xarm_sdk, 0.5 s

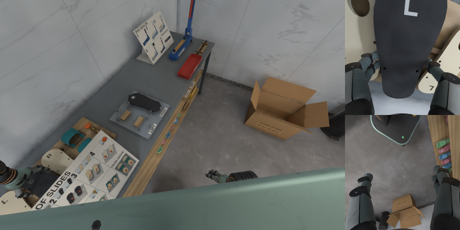R 164 -237 927, 6 0 -100, 85 53 5, 126, tips 0 -75 146, 12 74 147, -12 74 147. L 305 642 874, 0 1 -100, -94 35 0, 93, tips 0 56 145, 12 -55 147, -12 -55 147. Base. Camera 119 -7 1649, 54 -7 -84, -13 -99 0
right.set_servo_cartesian([164.3, -236.7, 926.7, 177.0, 1.9, 122.0])
right.set_gripper_position(850)
right.move_thumb(0.0, -74.9, 145.6)
right.move_index(11.5, 73.7, 146.7)
right.move_middle(-11.5, 73.7, 146.7)
left.set_servo_cartesian([304.6, 641.5, 873.5, 179.8, 0.6, -110.5])
left.set_gripper_position(629)
left.move_thumb(0.0, 55.6, 145.4)
left.move_index(11.5, -54.6, 146.6)
left.move_middle(-11.5, -54.8, 146.9)
base.move(0.0, 0.0, 0.0)

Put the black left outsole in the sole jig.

right.set_servo_cartesian([164.3, -236.8, 926.7, 177.0, 1.9, 122.0])
right.move_index(11.5, 73.6, 146.8)
right.move_middle(-11.5, 73.6, 146.8)
left.set_servo_cartesian([316.5, 611.8, 906.6, 179.7, 0.2, -88.8])
left.set_gripper_position(528)
left.move_thumb(0.0, 35.5, 144.9)
left.move_index(11.5, -39.7, 146.8)
left.move_middle(-11.5, -38.8, 147.2)
base.move(0.1, 0.0, 0.0)
